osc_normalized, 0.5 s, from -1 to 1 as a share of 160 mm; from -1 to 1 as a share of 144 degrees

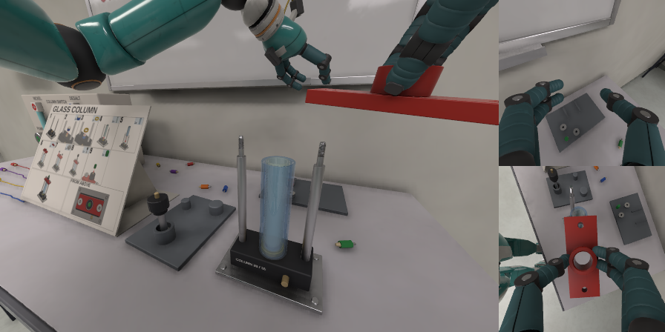R 367 90 1080, 3 41 -91, 99 14 10, 32, tips 0 -24 145, 12 23 146, -12 27 147. L 587 288 1102, 83 -16 -53, -19 -98 0, 54, tips 0 36 145, 12 -35 146, -12 -35 147. Base. Head 46 21. Camera 172 67 1058, 65 67 -36, 72 -70 0

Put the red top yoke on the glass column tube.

[-0.309, 0.540, -0.079, -0.035, 0.007, 0.098, 0.72, 0.000, 0.000, 0.000, 0.000, 0.000, 0.000, 0.000, -0.007, -0.007, 0.000, 0.000, 0.000, 0.000, 0.000, 0.000, 0.13, 0.000, 0.000, 0.000, 0.000, 0.000, 0.000, 0.000, 0.000, 0.000, 0.000, 0.000, 0.000, 0.000, 0.000]
